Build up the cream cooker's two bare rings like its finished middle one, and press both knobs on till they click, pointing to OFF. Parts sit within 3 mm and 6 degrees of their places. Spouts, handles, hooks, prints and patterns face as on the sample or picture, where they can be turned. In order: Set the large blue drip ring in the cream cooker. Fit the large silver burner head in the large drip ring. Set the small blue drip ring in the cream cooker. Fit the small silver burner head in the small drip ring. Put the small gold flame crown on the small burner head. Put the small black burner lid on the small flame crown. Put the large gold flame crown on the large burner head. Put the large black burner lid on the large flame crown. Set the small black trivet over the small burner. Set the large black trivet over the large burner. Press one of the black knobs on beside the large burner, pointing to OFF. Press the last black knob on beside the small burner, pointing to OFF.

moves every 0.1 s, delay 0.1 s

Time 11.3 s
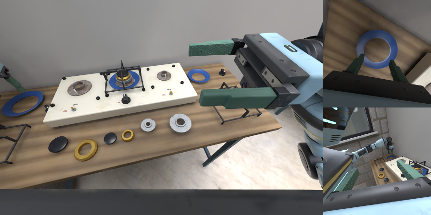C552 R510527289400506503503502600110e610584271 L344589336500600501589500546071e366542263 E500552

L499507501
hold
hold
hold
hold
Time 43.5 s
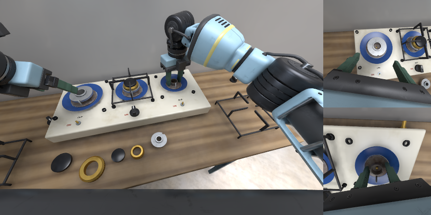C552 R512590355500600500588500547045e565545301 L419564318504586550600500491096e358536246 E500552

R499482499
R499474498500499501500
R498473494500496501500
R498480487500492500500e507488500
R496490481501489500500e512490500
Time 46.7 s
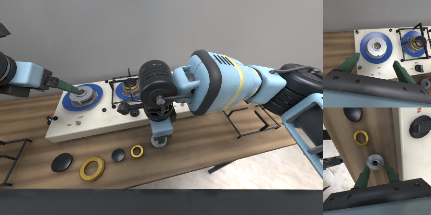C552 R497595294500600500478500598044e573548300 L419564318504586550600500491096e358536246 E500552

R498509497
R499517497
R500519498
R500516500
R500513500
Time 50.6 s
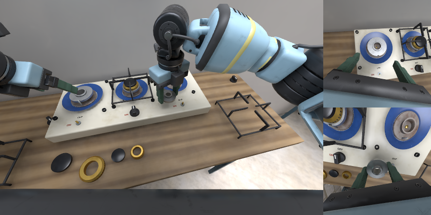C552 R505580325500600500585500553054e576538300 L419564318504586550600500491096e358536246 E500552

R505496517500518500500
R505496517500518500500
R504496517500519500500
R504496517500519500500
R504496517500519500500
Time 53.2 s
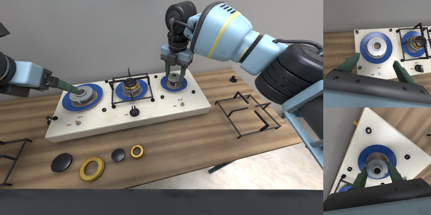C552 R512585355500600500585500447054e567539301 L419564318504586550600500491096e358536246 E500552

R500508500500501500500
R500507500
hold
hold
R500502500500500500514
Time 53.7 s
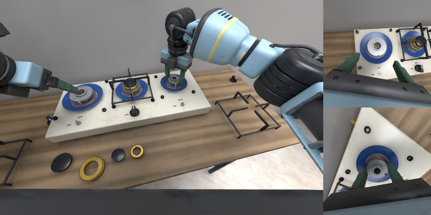C552 R512588355499600500584501446054e567540301 L419564318504586550600500491096e358536246 E500552

hold
hold
R500499500
hold
hold
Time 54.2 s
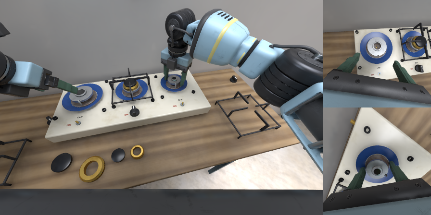C552 R512588355499600500584501446068e567540301 L419564318504586550600500491096e358536246 E500552

hold
R500490500
R499480499500499500500
R498476496501496499500
R497479492502494499500
R494487486502490498500
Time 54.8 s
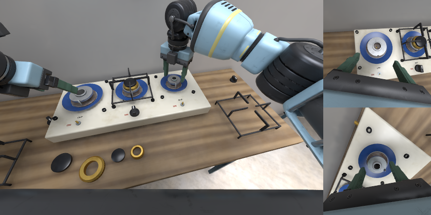C552 R512582354500600501585500448068e567537301 L419564318504586550600500491096e358536246 E500552

R492495482504485498500
R490500479505483498500
R490502477505483498500
R489502477505482499500
R489502477505482499500
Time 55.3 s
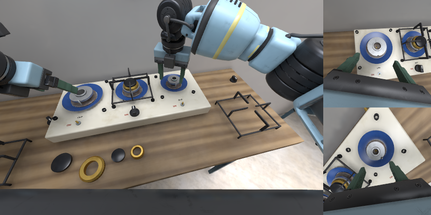C552 R507578344502600509596500472068e571535300 L419564318504586550600500491096e358536246 E500552

R490502478505482499500
R489503477505482500500
R488503477505482500500
R488503477505482500500
R488504477504482501500
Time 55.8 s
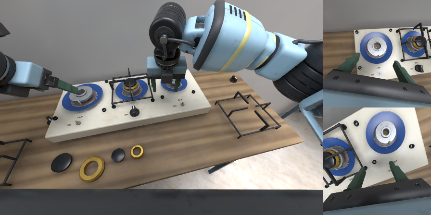C552 R500580330498598520599500510068e575536300 L419564318504586550600500491096e358536246 E500552

R488505477504483501500
R488505477505483501500
R487505477505482502500
R487505477505482503500
R487505477504482503500e502503500
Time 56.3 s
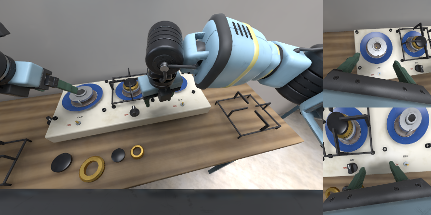C552 R494582318489596526592500540068e577538300 L419564318504586550600500491096e358536246 E500552

R487505477504482503500e502501500
R487505476504482503500
R487505476504482503500
R487506475504482503500
R487507475504482504500
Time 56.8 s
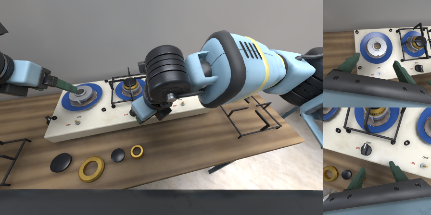C552 R487584305474593527573500568068e577540299 L419563318504586550600500491096e358536246 E500552

R487508475503482504500
R487509475502482504500
R486510475502482505500
R488510477502484505500
R490510481502486504500
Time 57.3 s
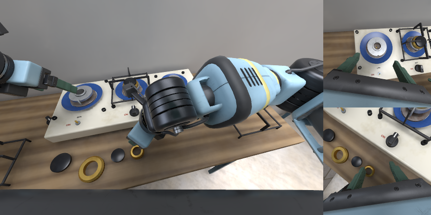C552 R480588291459589521546500589068e577545299 L419563318504586550600500491096e358536246 E500552

R492510485501490503500
R495509490500493502500
R498506495
hold
hold
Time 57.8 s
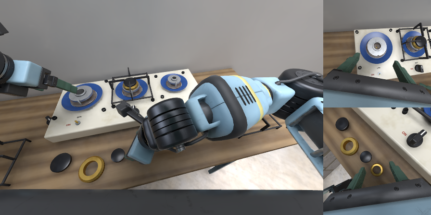C552 R476593283451586515530500595068e576551299 L419563318504586550600500491096e358536246 E500552

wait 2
R499508497501500500496
R499515495e497506499
R499518496
R499518499
R500516500
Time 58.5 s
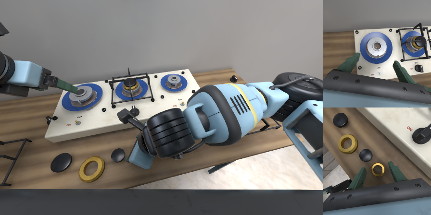C552 R476598282451586516530500595064e576553299 L419564318504586550600500491096e358536246 E500552

R500512500
R500507500
hold
hold
R500500500500500500469
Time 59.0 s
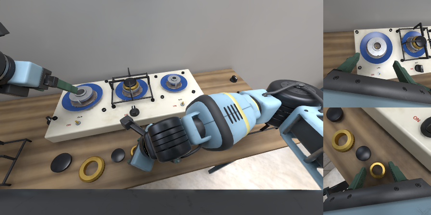C552 R476604282451586516530500595064e576557298 L419564318504586550600500491096e358536246 E500552

hold
hold
hold
hold
hold
R501489502500501500500
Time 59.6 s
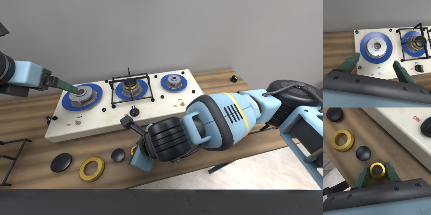C552 R476604282451586516530500595046e576557298 L419564318504586550600500491096e358536246 E500552

R503478506500502500500
R509470518500505500500e510478501
R515467531500509500500e516475499
R519467539500512500500e522477498
R521471542500513500500e521481496
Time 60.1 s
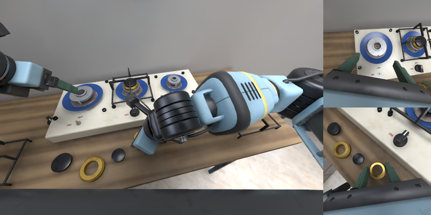C552 R481591292453586521540500592046e580549298 L419564318504586550600500491096e358536246 E500552

R522477546500514500500e520486495
R523482549500515500500e518489495
R524486549500515500500e516492495
R524487549500515500500e514493495
R524488550500516500500e508494497
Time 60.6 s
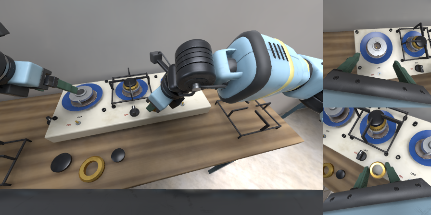C552 R494580321461586533565500576046e592541295 L419564318504586550600500491096e358536246 E500552

R524491550500516500500e506495498
R525493550500516500500e505496498
R525494549501515500500e502496499
R523499545501514500500
R519502539500512500500
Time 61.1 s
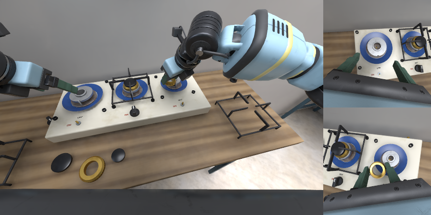C552 R506576345471586542583500556046e593539295 L419564318504586550600500491096e358536246 E500552

R513505528500509500500
R508508516501505500500
R504506507501503500500
R501502502500501500500
hold
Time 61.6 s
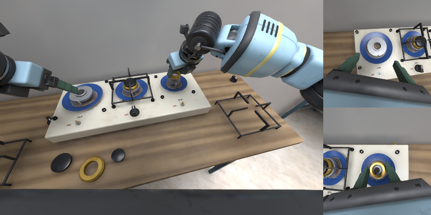C552 R512579356477586545589500546046e592541295 L419564318504586550600500491096e358536246 E500552

hold
hold
R498503498
R497508497
R497510498
R499509500
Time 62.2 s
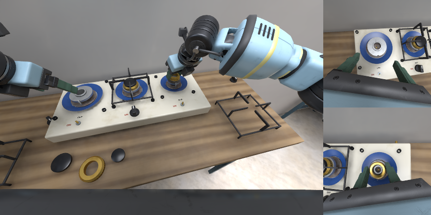C552 R511582356477586545589500546046e592542295 L419564318504586550600500491096e358536246 E500552

R500506500
hold
hold
R500501500500500500513
hold
hold
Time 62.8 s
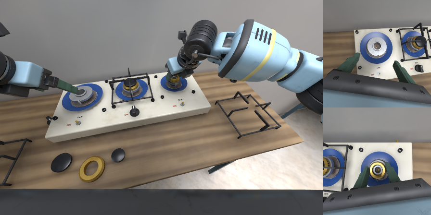C552 R511583356477586546589500546058e592543295 L419564318504586550600500491096e358536246 E500552

hold
hold
hold
R500490500
R499481499
R496476495500498500500
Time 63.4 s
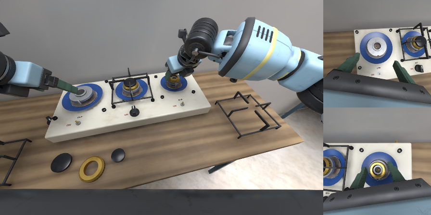C552 R510579356476586546589500546059e591541295 L419564318504586550600500491096e358536246 E500552

R493478489500495500500
R485486477500491500500
R477494467500487500500e500496500
R472500460500484500500e497498501
R470502457500482500500e494500502
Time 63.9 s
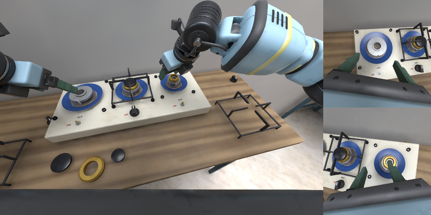C552 R501573342468586540578500562059e591538296 L419564318504587550600500491096e358536246 E500552

R469503455500482500500
R470505455500482500500
R470505455500482500500
R470504455500482501500
R470504455500482501500
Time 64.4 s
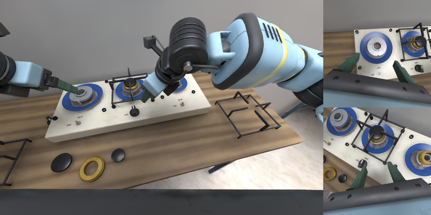C552 R486575319457586529556499583059e586539297 L419564318504587550600500491096e358536246 E500552

R470506455499482500500e479501505
R471510457499482500500
R472514458500483500500
R473521459500484500500
R475526462500485500500
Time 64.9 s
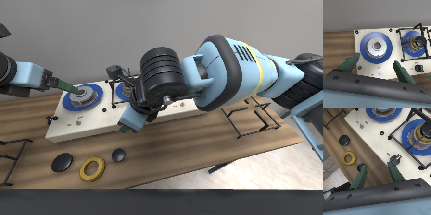C552 R469582293450586512523500597059e572544300 L419564318504587550600500491096e358536246 E500552

R478526466500486500500
R482523472500489501500
R488519481500492501500
R493514490500495500500
R497507496
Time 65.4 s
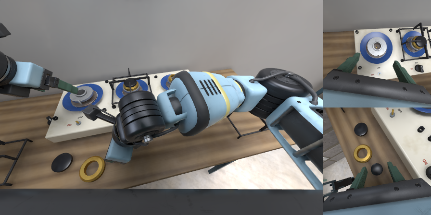C552 R461593280448585503504499600059e563552300 L419564318504586550600500491096e358536246 E500552

hold
R500500500
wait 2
R501507499
R501514497499500500500
R500517498e500508499
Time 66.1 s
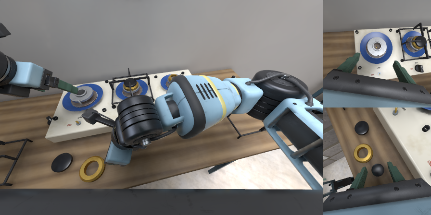C552 R461595279448585503504500600059e563553300 L419564318504586550600500491096e358536246 E500552

R500516500e499506499
R500514500
R500511500
R500506500
hold
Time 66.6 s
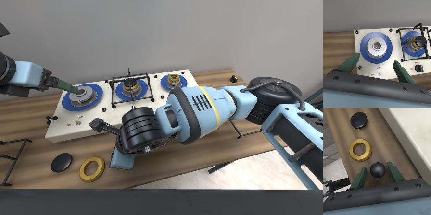C552 R461602279448585502504501600059e563557299 L419564318504586550600500491096e358536246 E500552

hold
hold
R501500500500500500472
hold
R500500500
hold
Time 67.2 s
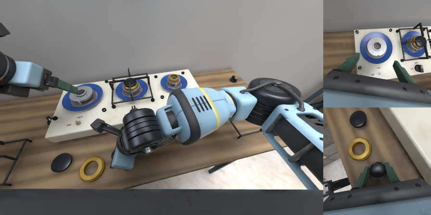C552 R461603279448585502504500600043e564557299 L419564318504586550600500491096e358536246 E500552

hold
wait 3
R501490502500501500500
R504479505500503500500
R510470516500506500500
R517466527500510500500
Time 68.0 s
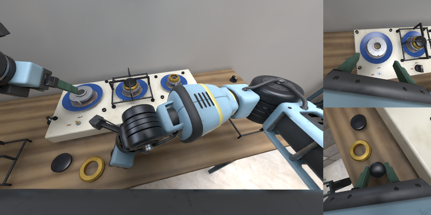C552 R462597280448585503507500600042e566553300 L419564318504586550600500491096e358536246 E500552

R522466534500513500500
R524467537500515500500e524477499
R525471539500516500500e525479498
R527475541500516500500e524483496
R529483544500517500500
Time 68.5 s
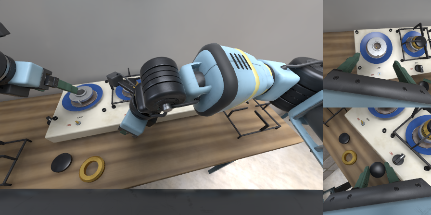C552 R474580300451585517533501594042e579542299 L419564318504587550600500491096e358536246 E500552

R530490546500518500500
R530494547500519500500
R530494547501518500500
R531495547501518500500
R532496546500519500500
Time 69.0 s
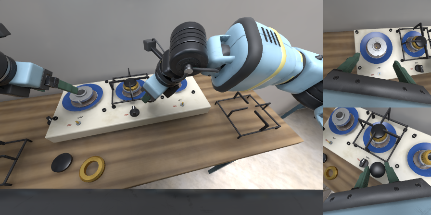C552 R491575326459585532563501578042e589540296 L419564318504586550600500491096e358536246 E500552

R531496546500519499500e509494497
R531497545500518499500e506494498
R528499541500516500500e505497498
R524501535501514500500
R517505525501510500500
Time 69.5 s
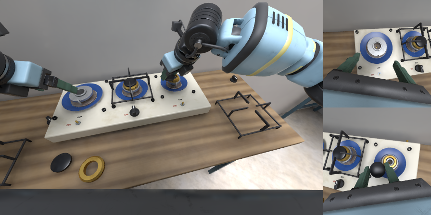C552 R506574348471586543583501556042e592538295 L419564318504586550600500491096e358536246 E500552

R510508515500507500500
R505505507
R501502502
hold
hold
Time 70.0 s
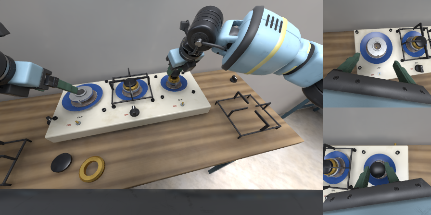C552 R511576356476585546589500546042e592539295 L419564318504586550600500491096e358536246 E500552

hold
R500504499
R500509499
R500511500
R499509500
hold
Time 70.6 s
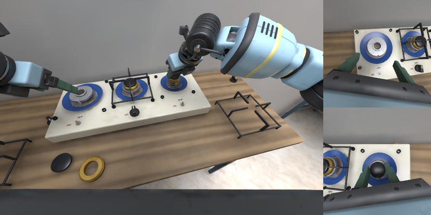C552 R511580356476585546589500546042e592541295 L419564318504586550600500491096e358536246 E500552

R500502500
hold
hold
R500502500500500500514
hold
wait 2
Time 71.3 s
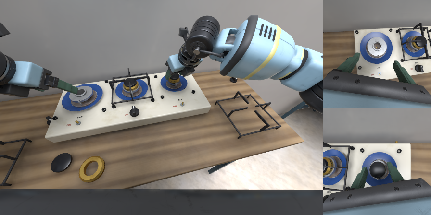C552 R511580355476585546589500546056e592542295 L419564318504586550600500491096e358536246 E500552

R500500500
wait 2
R500490500
R500480500
R499471500
R500470499
R500474499
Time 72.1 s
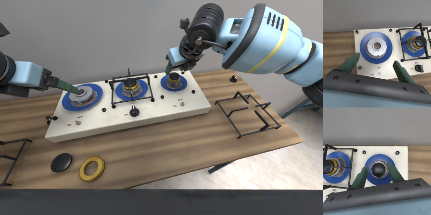C552 R511571356476585546589500546056e591536295 L419564318504586550600500491096e358536246 E500552

R500483500
R500491500
hold
hold
hold
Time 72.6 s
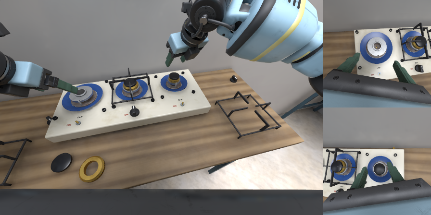C552 R511565355476585546589500546056e591534295 L419564318504586550600500491096e358536246 E500552

B500499501
B499495503
R500500500 B499489506
B498484510
B498479513
B497474516
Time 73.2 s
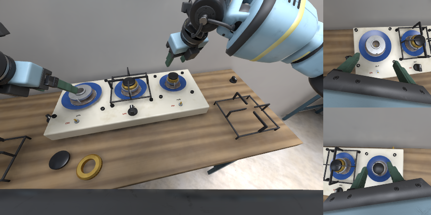C552 R511565355476585546589500546056e591534295 L419564318504586550600500491096e358536246 E500552

B497470518
R501500500 B497468520
B496466522
B496465523
B496464522
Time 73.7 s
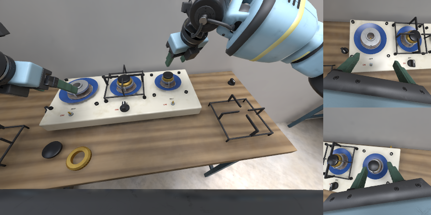C552 R511565356476585546589500546056e590534295 L419564318504586550600500491096e356536248 E500552

B497464522
B497466521
B497468520
B497471518
B497474516
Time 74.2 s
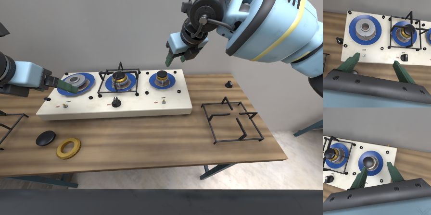C552 R511565356476585546589500546056e590534295 L419564318504586550600500491096e356536247 E500552

B497479513
B498484511
B499489507
B500495503
hold
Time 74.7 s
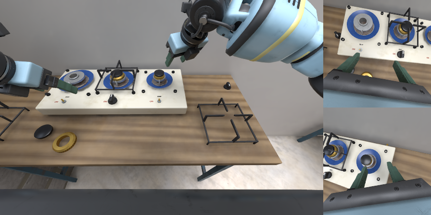C552 R511565356476585546589500546056e590534295 L419564318504586550600500491096e357536246 E500552

hold
hold
hold
R502500499 L501500499500500500495
R509500495500502500500 L499504496500503500500
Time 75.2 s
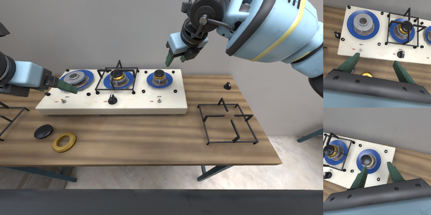C552 R511565355476585546589500546056e591534295 L419564318504586550600500491096e357536246 E500552

R519500489500503500500 L498509492500507500500
R532499482500505500500 L497514486499511500500
R543499476500507500500 L496518482499514500500
R548500474499508499500 L495521479499516500500
R548500473499508499500 L494522478500517500500
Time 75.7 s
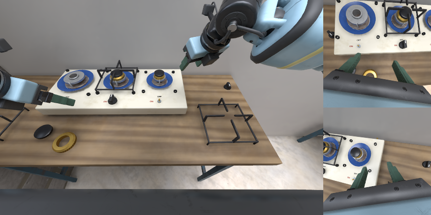C552 R529564345481585549593500537056e607535287 L417572311514587547596500470091e354539234 E500552

R548500472499508500500 L495523478500518500500
R549500472499508500500e539500466 L495522478499518500500
R550500473499508499500e537498463 L495522478499517500500
R549500472499508499500e534501461 L494522478499516500500
R548500472499508500500e531500458 L495520480499515500500
